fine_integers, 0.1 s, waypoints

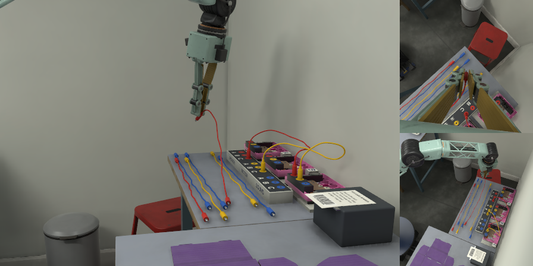R 800 656 173, -14 16 -98, 77 64 0, 10. Base. Camera 550 -659 385, 19 96 -21, 98 -19 0
80033,65615,17346,-12545,-26597,-1335,1026,0,0,0

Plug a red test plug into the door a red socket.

82931,66375,17346,-10040,-29637,-139,16,1,4,-1
